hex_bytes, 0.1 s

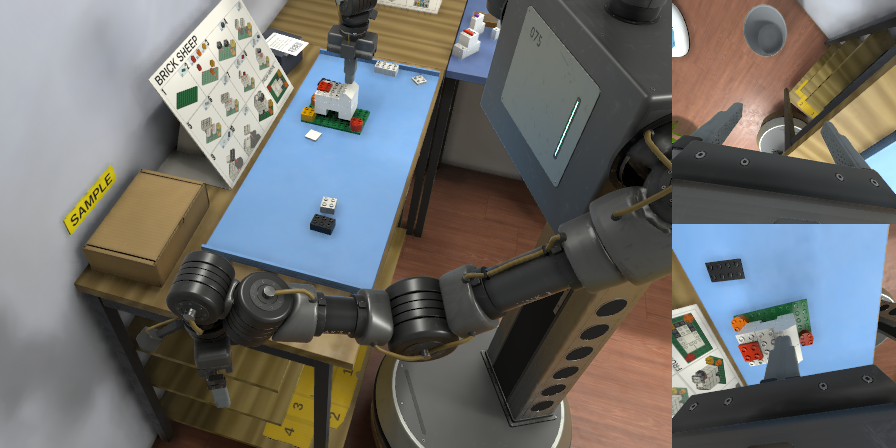R 59 799 1201, -1 100 1, 95 2 -31, 0. L -155 815 428, 0 100 0, -18 0 98, 110. Base. Camera 927, 2 75 67, 100 -3 0

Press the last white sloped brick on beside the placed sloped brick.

8027FF7AE800800800FEF800800800800800800000800800800
